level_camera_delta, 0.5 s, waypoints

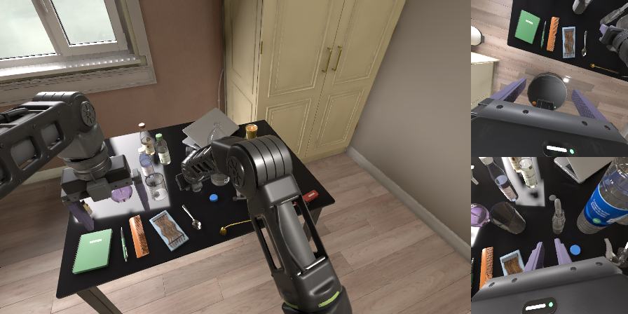R -173 713 644, -21 86 46, 87 -5 49, 27. L -266 459 327, 0 100 0, 91 0 41, 110. Camera 834, 0 66 75, 100 0 0

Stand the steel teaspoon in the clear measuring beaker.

R472572462453489477500 L500500500
